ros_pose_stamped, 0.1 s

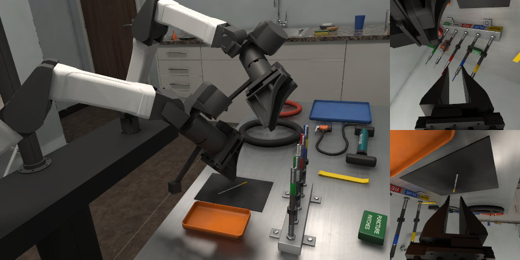R 493 146 41, 35 59 -73, -86 51 0, 20. L 576 185 170, 60 -58 -55, 26 79 -56, 26. Camera 773 -459 449, -47 79 -39, 87 48 -8
right_pose: {position: {x: 0.4930, y: 0.1458, z: 0.0407}, orientation: {x: -0.458, y: 0.808, z: 0.183, w: 0.321}}
right_gripper: {position: 0.0197}
left_pose: {position: {x: 0.5756, y: 0.1848, z: 0.1696}, orientation: {x: 0.017, y: 0.879, z: -0.323, w: 0.350}}
left_gripper: {position: 0.0256}

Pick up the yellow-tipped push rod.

right_pose: {position: {x: 0.4961, y: 0.1487, z: 0.0249}, orientation: {x: -0.458, y: 0.809, z: 0.183, w: 0.320}}
left_pose: {position: {x: 0.5757, y: 0.1849, z: 0.1696}, orientation: {x: 0.017, y: 0.879, z: -0.323, w: 0.350}}
